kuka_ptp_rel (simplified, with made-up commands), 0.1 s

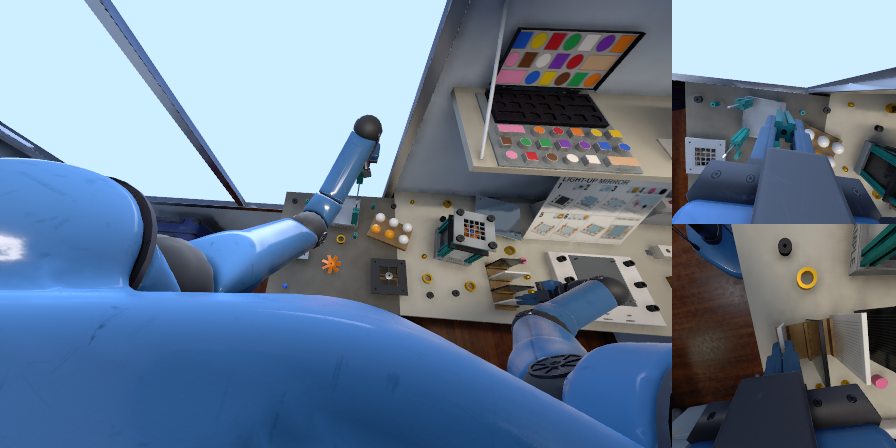R joints 54 32 49 7 -97 -156, 380 -582 108, -6 29 -96, 98 21 0, 5. L joints -15 34 79 -7 -97 21, 666 81 291, 30 4 -95, 13 -99 0, 25. Torso joints 830. Base. Camera 91 17 935, 43 12 -89, 28 -96 0

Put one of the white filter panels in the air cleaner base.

R: GRIP(0.2)
L: PTP_REL {A1 0.01, A2 -0.28, A3 -0.31, A4 0.01, A5 0.58, A6 0.06}
L: GRIP(0.1)
